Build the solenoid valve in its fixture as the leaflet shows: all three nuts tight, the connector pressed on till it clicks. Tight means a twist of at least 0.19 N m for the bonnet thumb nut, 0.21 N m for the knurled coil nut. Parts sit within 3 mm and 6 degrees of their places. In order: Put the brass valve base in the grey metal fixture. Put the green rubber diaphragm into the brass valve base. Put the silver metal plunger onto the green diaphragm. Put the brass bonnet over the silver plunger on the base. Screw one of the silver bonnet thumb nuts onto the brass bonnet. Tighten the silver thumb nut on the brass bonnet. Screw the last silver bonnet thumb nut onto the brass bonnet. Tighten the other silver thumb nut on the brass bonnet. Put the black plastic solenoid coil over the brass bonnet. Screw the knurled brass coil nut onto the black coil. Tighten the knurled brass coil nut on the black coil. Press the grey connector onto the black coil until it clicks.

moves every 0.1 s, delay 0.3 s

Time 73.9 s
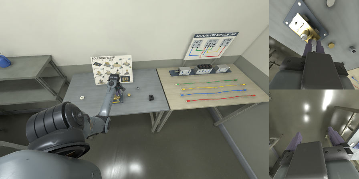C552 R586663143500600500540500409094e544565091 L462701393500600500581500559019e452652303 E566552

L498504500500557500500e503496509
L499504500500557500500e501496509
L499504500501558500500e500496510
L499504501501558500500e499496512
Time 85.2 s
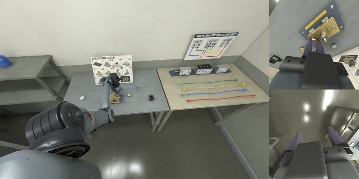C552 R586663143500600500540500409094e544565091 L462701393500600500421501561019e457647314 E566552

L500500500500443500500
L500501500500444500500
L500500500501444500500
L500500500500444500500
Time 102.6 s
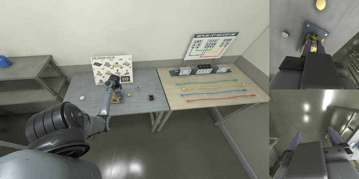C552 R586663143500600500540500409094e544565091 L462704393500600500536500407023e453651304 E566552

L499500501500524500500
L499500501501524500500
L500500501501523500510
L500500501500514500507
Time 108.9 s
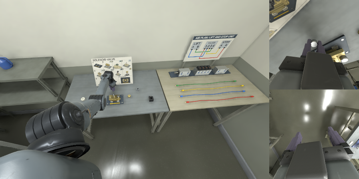C552 R587661147500600500541500409094e546563094 L441712418500600500578500437023e444634333 E566552

L507484461
R500500500 L512494468
L510504480
L505510491
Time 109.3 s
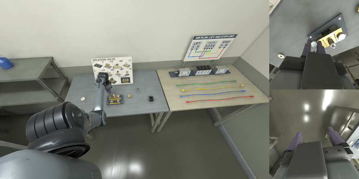C552 R587661147500600500541500409094e546563094 L437701401500600501578501437023e445647313 E566552

L502508498
L501503500
hold
hold
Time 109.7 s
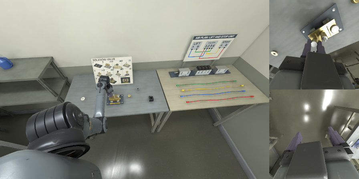C552 R587661147500600500541500409094e546563094 L440703393500600500578500437023e447651304 E566552

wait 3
L499501500
L499502500
L499503500
L499503500
L500504500
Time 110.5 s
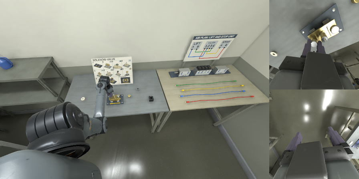C552 R587661147500600500541500409094e546563094 L441704393500600500578500437023e447651304 E566552

L500504500
L500504500
L500504500
L500503500
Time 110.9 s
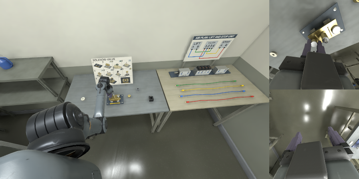C552 R587661147500600500541500409094e546563094 L440705393500600500578500437023e447651304 E566552

hold
hold
L500500501500522500500
L500500501500544500500
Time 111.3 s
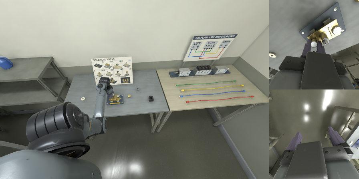C552 R587661147500600500541500409094e546563094 L440707393500600500578500437023e447651303 E566552

L499500501500551500500
L499500501500551500500
L499500501500551500500
L500500501500551500500
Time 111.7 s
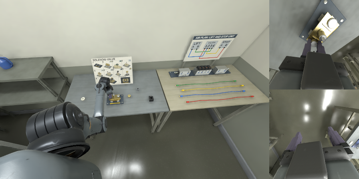C552 R587661147500600500541500409094e546563094 L440707393500600500545500411023e447651305 E566552

L500500501501552500500
L500500501500549500510
L500500501500530500507
hold
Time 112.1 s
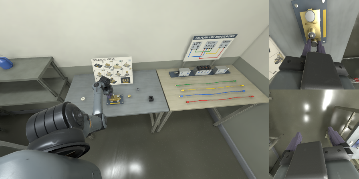C552 R587661147500600500541500409094e546563094 L440707393500600500469500405023e446649308 E566552

hold
hold
hold
L500499500
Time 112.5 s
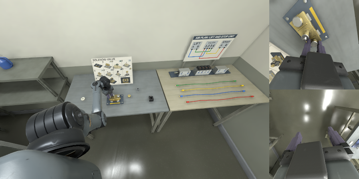C552 R587661147500600500541500409094e546563094 L440707393500600500437500422031e445648311 E566552

L500494500
L500490500500501500500
L501492500
L500498499
hold
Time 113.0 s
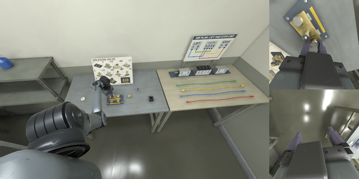C552 R587661147500600500541500409094e546563094 L440706394500600500437500422030e446648311 E566552

hold
L501499500500476500488
L501499500500453500500
L500501499500447500500
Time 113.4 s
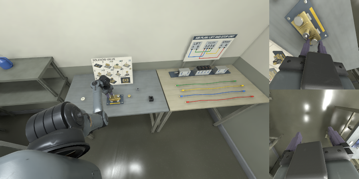C552 R587661147500600500541500409094e546563094 L440704393500600500437500423030e447648311 E566552

L499500500500447501500
L500500500500446501500
L500500500500446500500
L500500500500446500500
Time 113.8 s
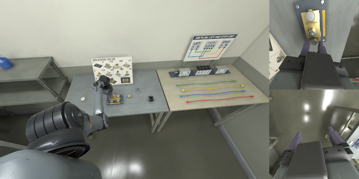C552 R587661147500600500541500409094e546563094 L440704393501600500488500401030e448649308 E566552

L500500500500446501500
L500500500500447501500
L500500500501446500500
L500500501501446500500
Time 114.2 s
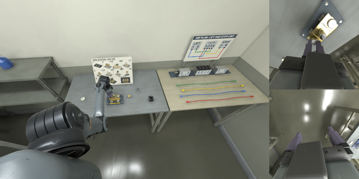C552 R587661147500600500541500409094e546563094 L440704393500600499566499425018e448651304 E566552

L500500500500447500500
L500500500500447500500
L500500500500446500500
L500500500500446500500
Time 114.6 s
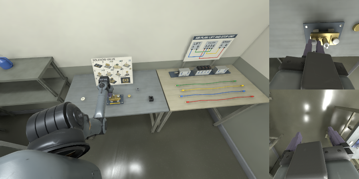C552 R587661147500600500541500409094e546563094 L440704393500600500600500499018e447651303 E566552

L500500500500446500500
L500500500500446500500
L500500500500446500500
L500500500500447500500
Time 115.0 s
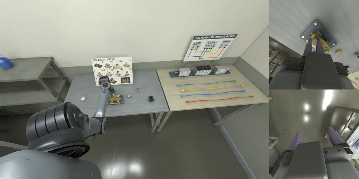C552 R587661147500600500541500409094e546563094 L440704393500600500568500573018e446651304 E566552

L500500500499446500500
L500500500499446500500
L500500501500447500500
L500500500500447501500e501495509
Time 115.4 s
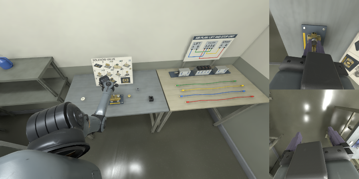C552 R587661147500600500541500409094e546563094 L440704393500600500492500600018e445650307 E566552

L501500500500446501500
L500500500500446500500e500498505
L500499501500446500500e499500501
L499500499500446500500e499500499
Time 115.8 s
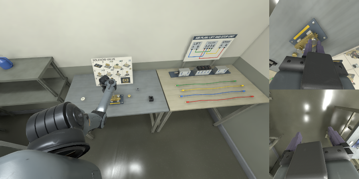C552 R587661147500600500541500409094e546563094 L440704393500600500421500561018e445647312 E566552

L500500500500446500500e500499502
L500501500500446500500e501498505
L500500500500450500500e501498505
L500500500500469500500
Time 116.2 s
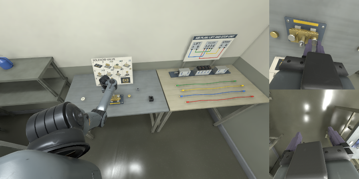C552 R587661147500600500541500409094e546563094 L440704393500600500402500482018e445647313 E566552

L500500500
L500499500500499500500
L500500500500500500500
hold
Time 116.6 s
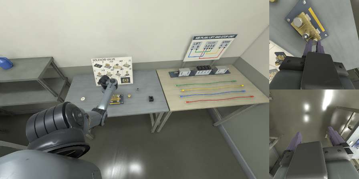C552 R587661147500600500541500409094e546563094 L440704393500600500435500424018e446646315 E566552

L500504500
L500506500500504500500
L501504500500524500500
L500504499500546500500
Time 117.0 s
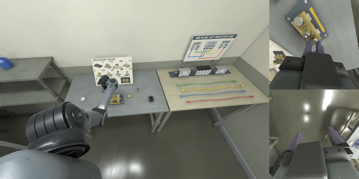C552 R587661147500600500541500409094e546563094 L440704393500600500436500423018e446646315 E566552

L500504499500556500500
L500504499500558500500
L499504499500558500500
L499504499500558500500
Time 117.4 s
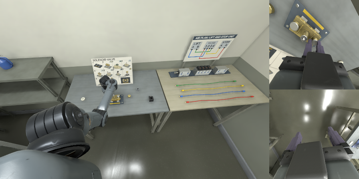C552 R587661147500600500541500409094e546563094 L440705394500600500413500450019e446647313 E566552

L499504499501558500500
L498504499501558500500
L499504499500558500500
L499504499500558500500
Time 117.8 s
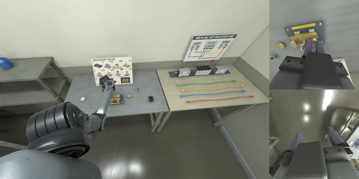C552 R587661147500600500541500409094e546563094 L441705394500600499406500535018e446649308 E566552

L498504499500557500500
L499504499500558500500
L500504499500558500500
L500504499500557500500
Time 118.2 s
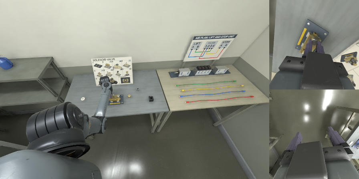C552 R587661147500600500541500409094e546563094 L441705394500600500467500594018e446651304 E566552

L499504499500558500500
L499504499500558500500
L499504499500558500500
L499504499500558500500e499497507
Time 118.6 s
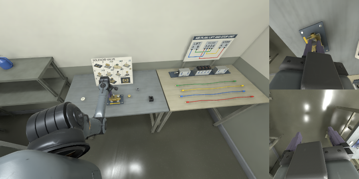C552 R587661147500600500541500409094e546563094 L441705394500600500551500586018e447651303 E566552

L498504499500557500500e498497510
L498504500500557500500
L498504500500558500500
L498504500500558500500
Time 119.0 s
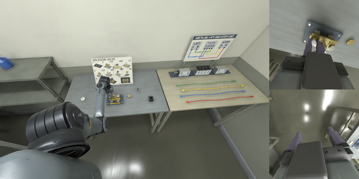C552 R587661147500600500541500409094e546563094 L441705393500600500599500515018e447650305 E566552

L498504500500558500500
L498504500500558500500
L498504500500558500500
L499504500500558500500e492497505
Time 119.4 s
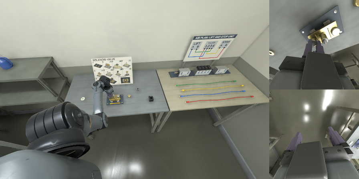C552 R587661147500600500541500409094e546563094 L441705393500600500575499433017e447649310 E566552

L499504499500557500500e495500498
L500504498500557500500e496501498
L499504498500558500500e496501498
L499504499500558500500e496501498
